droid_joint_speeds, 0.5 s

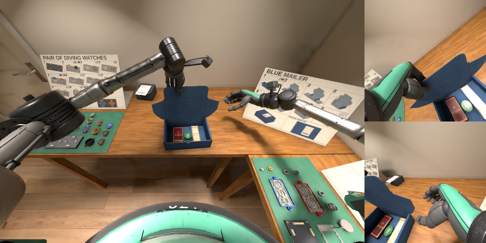R joints 50 65 -63 86 128 -31 -3, 547 -231 1051, -1 77 -64, 100 6 6, 50, tips 15 14 125, 21 79 125, 4 79 125, -12 79 122, -27 81 110. L joints 73 23 -68 95 40 -90 63, 540 14 1127, 0 0 -100, -100 -1 0, 0, tips 15 -38 124, 19 -50 125, 5 -50 125, -12 -48 122, -28 -49 109. Torso joints 393. Base. Head 0 48. Camera 83 0 1449, 66 0 -75, 0 -100 0

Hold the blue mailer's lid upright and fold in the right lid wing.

[0.30, 0.03, -0.41, 0.39, -0.81, 0.30, 0.84, 0.48, 0.000, 0.000, 0.000, 0.000, 0.000, 0.000, 0.000, 0.000, 0.000, 0.000, 0.000, 0.000, 0.000, 0.000, 0.000, 0.00, 0.00, 0.00, 0.00, 0.00, 0.00, 0.00, 1.00, 0.000, 0.000, 0.000, 0.000, 0.000, 0.000, 0.000, 0.000, 0.000, 0.000, 0.000, 0.000, 0.000, 0.000, 0.000, 0.000, 0.000, 0.000, 0.002, 0.00, 0.00]
